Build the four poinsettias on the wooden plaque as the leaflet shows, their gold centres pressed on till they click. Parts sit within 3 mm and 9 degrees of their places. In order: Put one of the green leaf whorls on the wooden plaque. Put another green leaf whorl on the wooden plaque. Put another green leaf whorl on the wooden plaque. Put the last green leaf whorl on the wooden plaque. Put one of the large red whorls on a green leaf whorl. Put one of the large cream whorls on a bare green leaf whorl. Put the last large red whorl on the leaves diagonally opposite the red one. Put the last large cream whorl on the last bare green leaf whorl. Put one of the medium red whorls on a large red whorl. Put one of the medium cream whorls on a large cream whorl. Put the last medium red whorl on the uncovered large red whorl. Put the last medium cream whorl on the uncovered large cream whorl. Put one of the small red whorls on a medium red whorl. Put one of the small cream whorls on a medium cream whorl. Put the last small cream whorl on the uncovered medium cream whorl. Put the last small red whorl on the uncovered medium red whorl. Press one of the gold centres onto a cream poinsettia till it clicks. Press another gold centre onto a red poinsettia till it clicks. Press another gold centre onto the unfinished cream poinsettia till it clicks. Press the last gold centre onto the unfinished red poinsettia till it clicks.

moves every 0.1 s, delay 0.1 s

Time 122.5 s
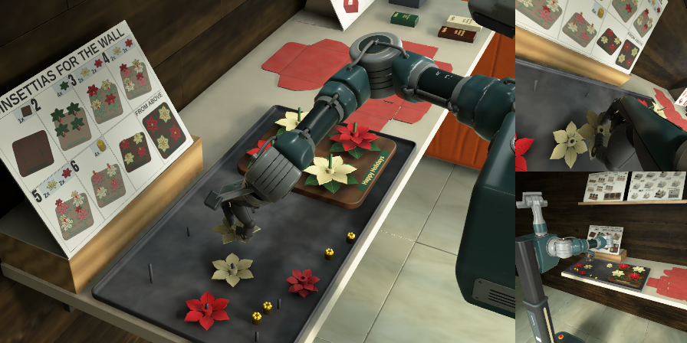C536 R488714496500600500450500587004t517532607i518559608m507544565r490541558l479540552e555648536

R518490554500507500500e540491525
R518493554500507500500e539494521
R519496554501507500500i502492496m500501499r499501499e538494518
R518496555501507500500
R518498555500507500500
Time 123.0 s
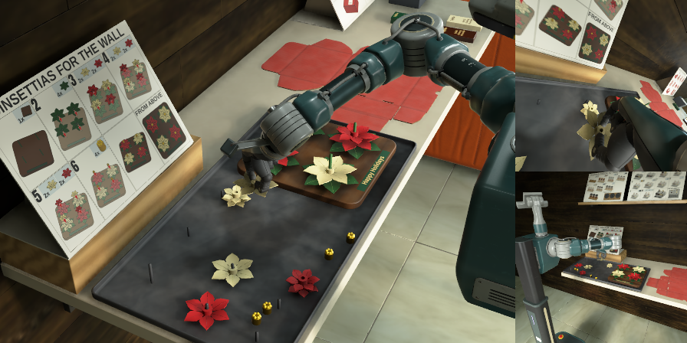C536 R498709528500600500463500593005t517532607i519559608m507545563r490542556l478541551e575643547

R518499555500507500500
R519499555501507500500e531497508
R519499555501507500500e528496506
R518499554500507500500
R519500554500507500500
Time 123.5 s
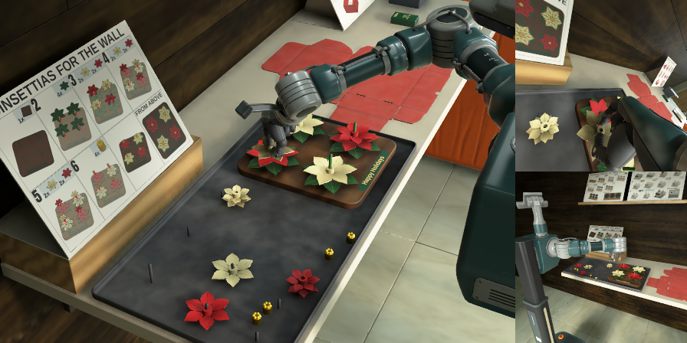C536 R508709557500600500475500597005t517532607i519559608m507545562r490542556l478541551e592642552

R519499555501508500500
R519499555501508500500e515498502
R518499554500507500500
R518498554501507501500
R518498554501507501500
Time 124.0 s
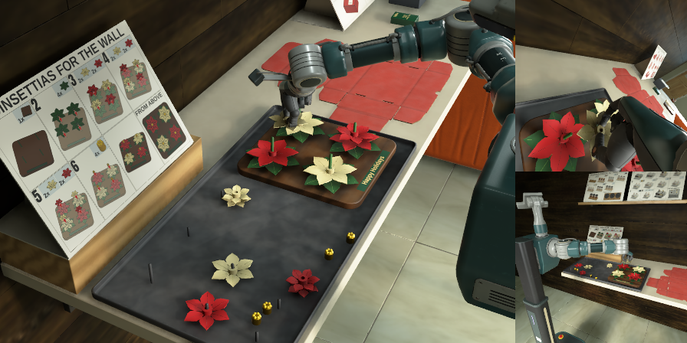C536 R517709586500600499488501599005t517532607i519559608m507545562r490542556l478541551e601642554

R517500549501506500500
R515502540501505500500
R510503527501504500500e494501500
R505505514
R502505505
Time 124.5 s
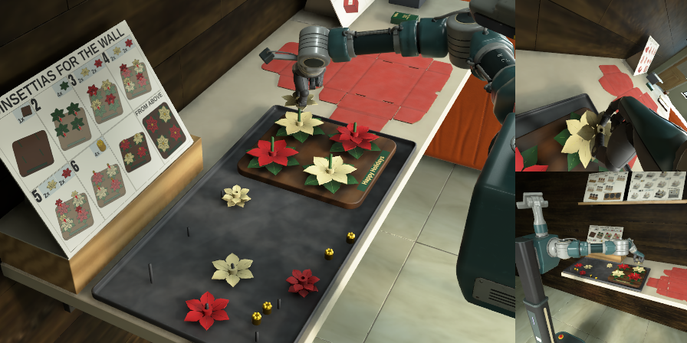C536 R524710608500600500497500600005t517532607i519559608m507545562r490542556l478541551e602643554

R501504500
hold
hold
hold
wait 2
R500501498500501500500
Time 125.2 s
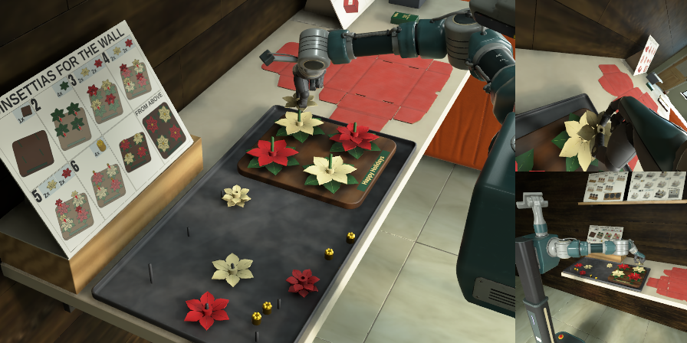C536 R524712609500600500497500600005t517532607i519559608m507545562r490542556l478541551e602643554

R500503498
R500505498500501500500
R500505498
R500505498
R501504499
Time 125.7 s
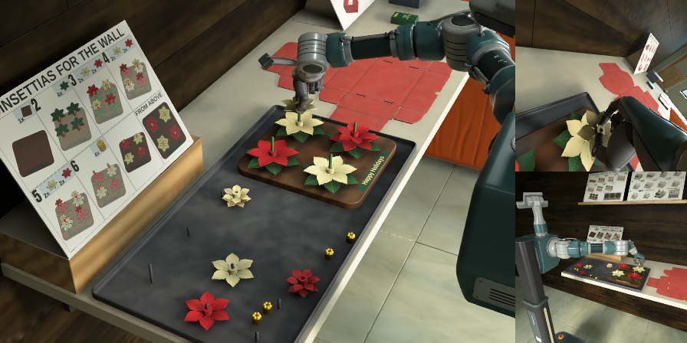C536 R524714608500600500498500600005t517532607i519559608m507545562r490542556l478541551e601644553

R501502499
R501501499
hold
hold
R501503499t501506497i500493497r500501499l500501500
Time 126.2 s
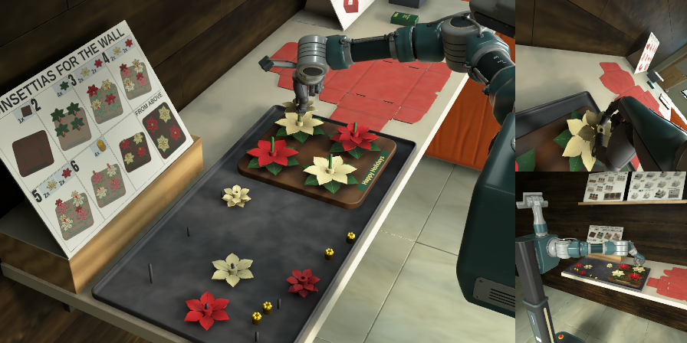C536 R524716608500600500498500600005t517532607i519559608m507545562r490542556l478541551e600645553

R501509499t501505497i500494497
R500515499t501504498i500495498
R500518499t501503498
R501514499i501496498
R500507499m500499501r500500501l501499500
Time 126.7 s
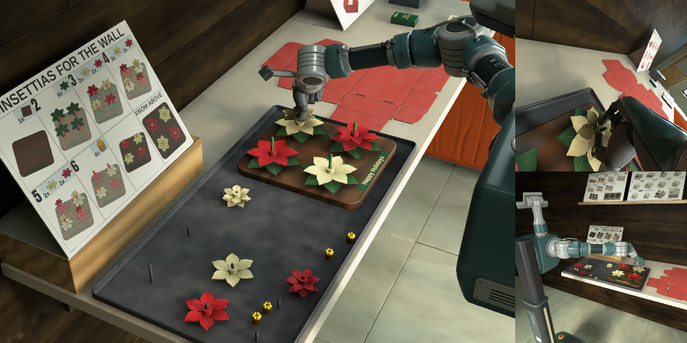C536 R524722608500600500498500600005t518532607i518559608m507545562r490543556l478542551e599647553

R500502499t500502498l501499501
Rm500499502r500499501
Ri500497499r500499501
Rl500500501
hold
Rt500501500i500499500
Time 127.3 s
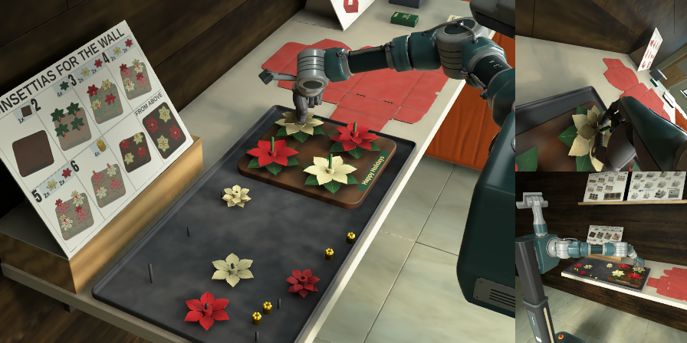C536 R524724608500600500498500600005t518532607i518560608m507544565r490542558l478541552e599648553

Rt500499500i500501500l500500499
Rt500498500
Rt500498500i500502500
R501498498t500497500i500503500
R501496498t500494501i499508500m500500501r500500501l501500501
R501493498t499496499m500499505r500500503l500500503
R500490498t500499499i500504499m500500506r500499504l500499504
R500486498i500500499m500500506r500500504l500499502
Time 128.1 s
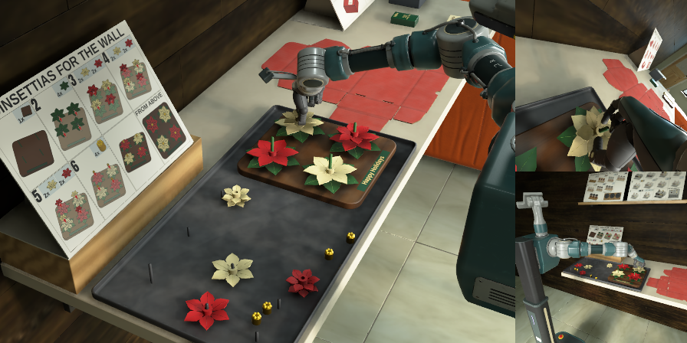C536 R524723608500600500498500600014t518526607i518566608m507544565r490542558l478541552e599648553

R500481497t500501500m500500505r500501503l501498503
R498476491r500500502l501499503e503491501
R495475482r500500502l501499504e502488501
R489481465l500500502
R484490450r500499501
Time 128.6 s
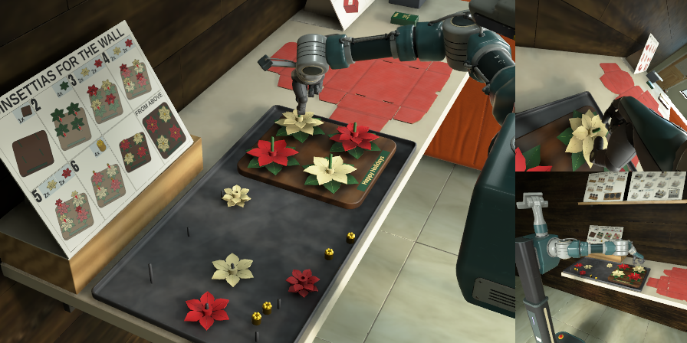C536 R523713605500600500498500600014t517526606i517568607m507543574r490542564l479539558e601644554

R481497443r500499501
R481499442
R481500442r500499501e484499498
R481500442499499500500e478498497
R481499443e476499496
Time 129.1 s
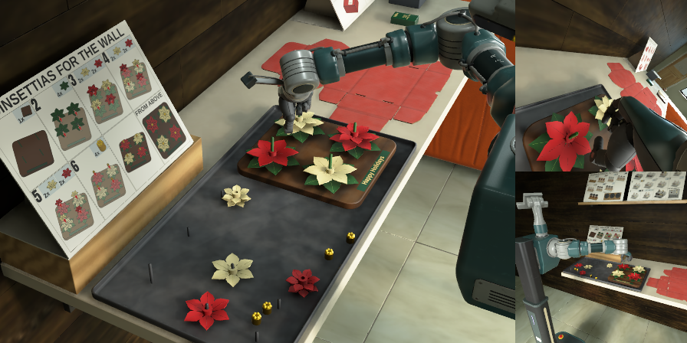C536 R514710578500600501498499600014t517527606i517568607m507543574r490541565l478539559e596643553

R481499443e474502495
R481499442e470502493
R481500442
R481499442
R482500442
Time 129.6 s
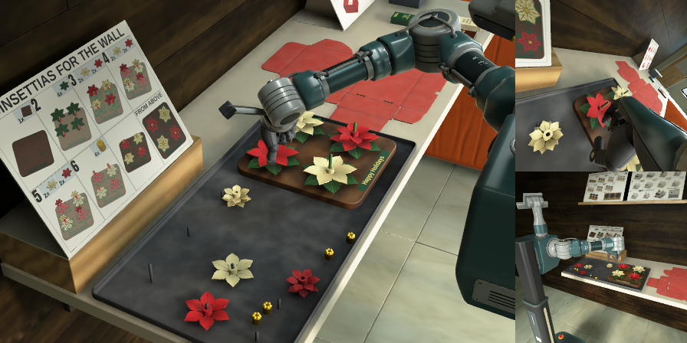C536 R505710552500600500498500600014t517527606i517568607m507543574r490540566l478539559e582643550

R481499443500500500500e462504483
R481500443e461504480
R481500442e459503476
R482502442e461504474
R482503443e460498470
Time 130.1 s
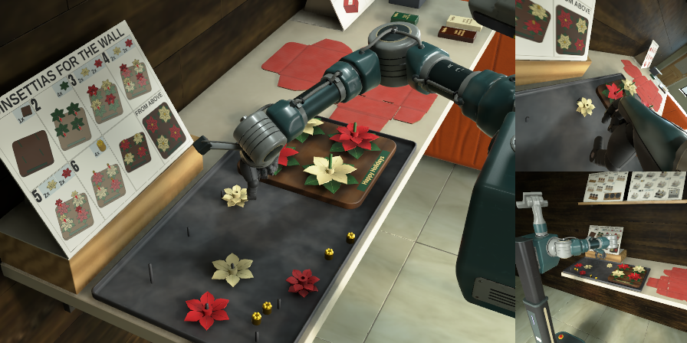C536 R494710519500600500498500600014t517527606i517568607m507543574r490540566l478539559e561646540

R481504443e459491465
R481505443e459490461
R481505443e464497460
R482509443e468509458
R482511444e471513455
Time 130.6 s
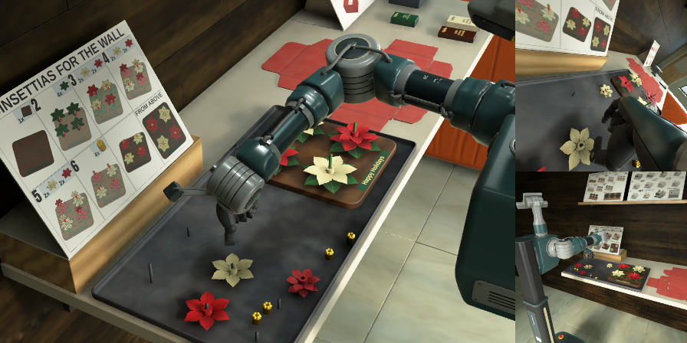C536 R484713490500600500498500600014t517527606i517568607m507543574r490540566l478539559e540643522

R483519447e475521454
R485525452500499501500e481532456
R490530466e492540469
R495529481e500541480
R499523494e504531491
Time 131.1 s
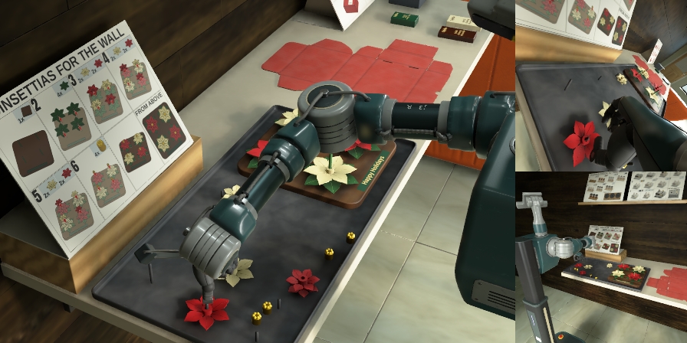C536 R476724465500600500497500600014t517526606i517567607m507543574r490540566l478539559e529656500

R501516498e504519496
R501508500e502508499
R501503500500500500500e501502500
R501500500e500501500
hold
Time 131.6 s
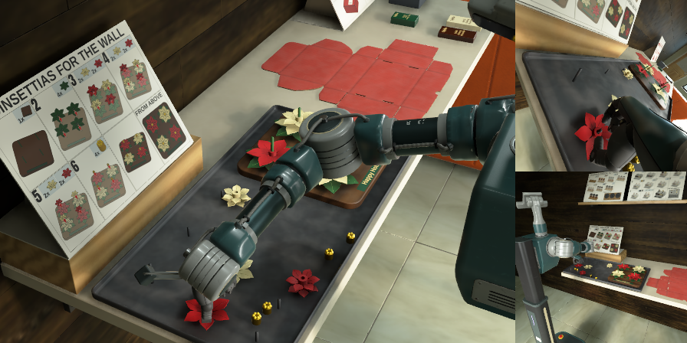C536 R475731464500600500497500600014t517526606i517567607m507543574r490540566l478539559e531665498

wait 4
R501500500
hold
hold
hold
R501504500
R502508500
